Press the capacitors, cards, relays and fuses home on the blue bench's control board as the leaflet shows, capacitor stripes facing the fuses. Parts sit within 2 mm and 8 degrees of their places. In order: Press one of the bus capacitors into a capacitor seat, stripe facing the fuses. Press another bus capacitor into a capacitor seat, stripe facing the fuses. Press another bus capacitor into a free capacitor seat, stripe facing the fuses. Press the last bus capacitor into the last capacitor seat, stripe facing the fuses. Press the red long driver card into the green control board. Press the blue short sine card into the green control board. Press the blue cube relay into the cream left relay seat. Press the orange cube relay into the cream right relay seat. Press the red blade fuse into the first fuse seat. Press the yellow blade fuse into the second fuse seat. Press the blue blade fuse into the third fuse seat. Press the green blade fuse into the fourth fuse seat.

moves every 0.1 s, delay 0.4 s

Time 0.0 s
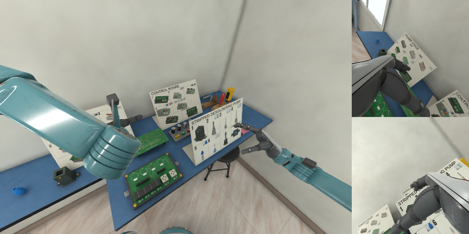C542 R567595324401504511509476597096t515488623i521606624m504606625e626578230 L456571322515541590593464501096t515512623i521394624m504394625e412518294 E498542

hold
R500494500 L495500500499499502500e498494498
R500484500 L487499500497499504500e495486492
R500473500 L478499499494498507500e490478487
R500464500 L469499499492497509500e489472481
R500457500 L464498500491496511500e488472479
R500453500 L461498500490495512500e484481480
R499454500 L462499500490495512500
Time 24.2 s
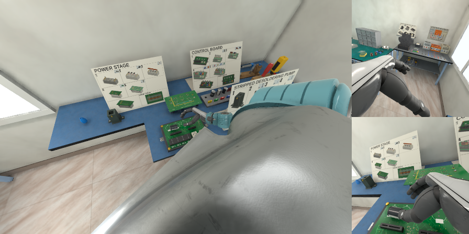C556 R512644341418554480477500597042t515518624i521576625m504575625e603581287 L380566250440564547562500579096t515512623i521394624m504394625e390499201 E456556

R481505494500501500500
R482506494
R484506495500501500500
R490508497
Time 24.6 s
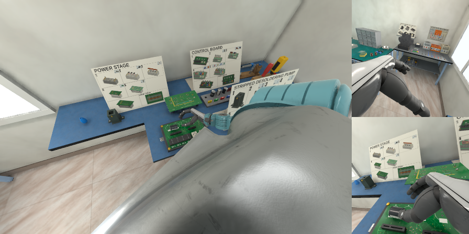C556 R509645340418554481478500598042t515518624i521576625m504575625e601583287 L380566250440564547562500579096t515512623i521394624m504394625e390499201 E456556

R496510499
R499510500
R500510500
R500510500
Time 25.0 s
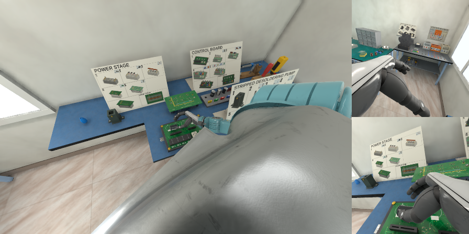C556 R501648337418554482479500598042t515518624i521576625m504575625e597588286 L380566250440564547562500579096t515512623i521394624m504394625e390499201 E456556

R500510500
R500510500
R501510500
R500506500
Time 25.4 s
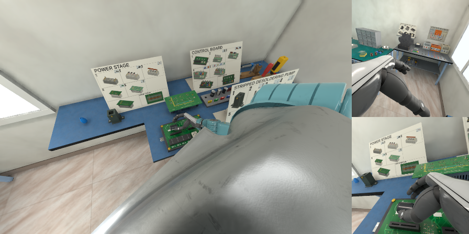C556 R500652337418554483479500598042t515518624i521576625m504575625e594591285 L380566250440564547562500579096t515512623i521394624m504394625e390499201 E456556

hold
hold
Rt498502500i500498500m500497500
Rt499508500i500492500m500492500
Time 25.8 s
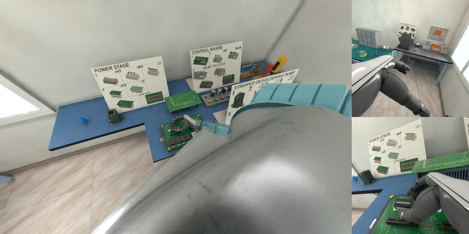C556 R500656337418554483479500598042t516518624i521576625m504575625e592593284 L380566250440564547562500579096t515512623i521394624m504394625e390499201 E456556

Rt499511500i500489500m500488500
Rt500507500i500492500m499496500
Rt501513497i500492498m499495498
Rt502526491i499485495m500492496
Rt504536484i499478491m500487495
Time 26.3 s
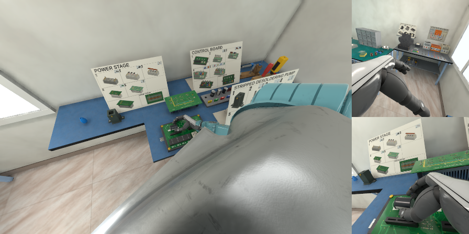C556 R500657337418554483479500598033t515523624i521571625m505570625e591593284 L380566250440564547562500579096t515512623i521394624m504394625e390499201 E456556

R501498500
R501495500t504535485i499476491m500485495
R500491500t504532487i499478492m501486495
R500489500t503525491i499483494m501489496
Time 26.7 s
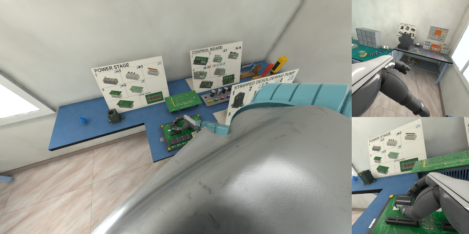C556 R500657337418554483479500598023t515529624i521566625m504567625e591593284 L380566250440564547562500579096t515512623i521394624m504394625e390499201 E456556

R500487500t502521493i498487496m501492497
R500486500t502520493i498488496
R500490500t502519494i498489497m500493498
Rt502518495i499489497
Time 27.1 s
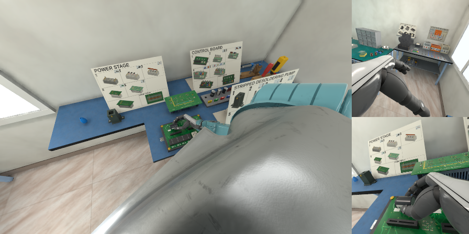C556 R500654337418554483480500598022t515529624i523565625m504566625e593592284 L380566250440564547562500579096t515512623i521394624m504394625e390499201 E456556

hold
hold
R499496498501500496500t502518495i499489497
R498493496503499492500t502517495
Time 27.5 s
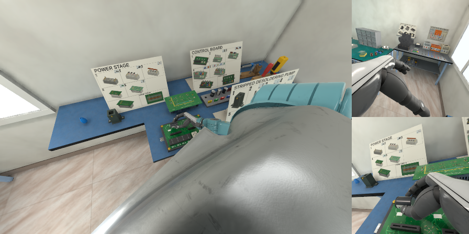C556 R500649337418554483480500598023t515528624i521566625m504566625e596589286 L380566250440564547562500579096t515512623i521394624m504394625e390499201 E456556

R497493494504499488500
R495493493505499485500t502520493i500488496
R495493493505500483500t502519494i500489496
R495494494505500483500t502521493i499487496m501492497e497487532
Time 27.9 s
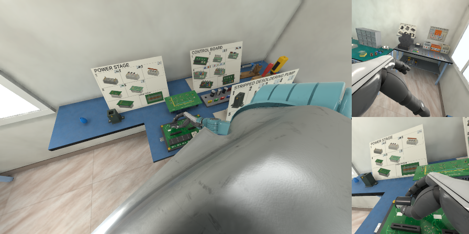C556 R500648337420557483479500598023t515528624i521566625m504566625e596588287 L380566250440564547562500579096t515512623i521394624m504394625e390499201 E456556

R495495495506499482500t502525491i499484495m501491496
R495496496506499482500t503527489i499483494m501490496
R495498498505499482500t503528489
R495499499505500482500
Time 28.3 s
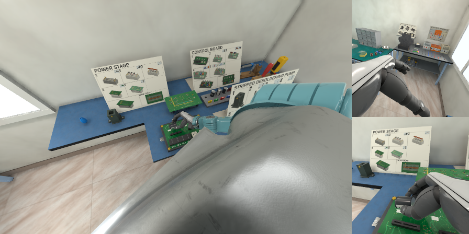C556 R499646334435575487479498598022t515528624i521566625m504566625e599582296 L380566250440564547562500579096t515512623i521394624m504394625e390499201 E456556

R495500501506500482500i499482494
R494501502506499482500t502524492i499485495m500491497
R493501502505499482500t502520493i499487496m500492497
R493501503505500482500t502518494i499489496m500493497
